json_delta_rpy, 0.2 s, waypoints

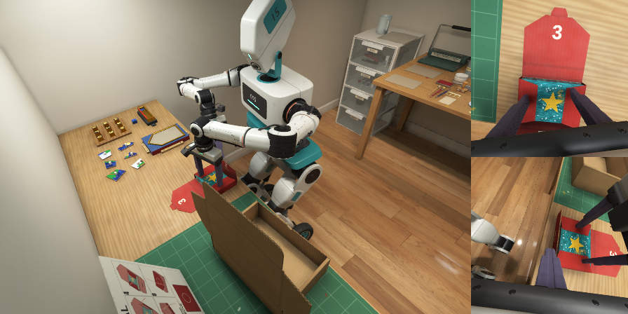R 362 75 913, 5 54 -84, 96 22 20, 0. L 449 154 888, 1 0 -100, 43 -91 0, 93. Base. Camera 670 909 1683, -31 -68 -66, -88 47 -7

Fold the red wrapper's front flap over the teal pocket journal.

{"right": {"position": {"x": 17.5, "y": -0.8, "z": -2.2}, "rotation": {"roll": 0.8, "pitch": 3.0, "yaw": 3.5}}, "left": {"position": {"x": -0.5, "y": 1.5, "z": -6.1}, "rotation": {"roll": -0.1, "pitch": 0.2, "yaw": 0.0}, "grip": 0.73}, "base": {"forward": -0.1, "left": 0.0, "turn_left": 0.0}}
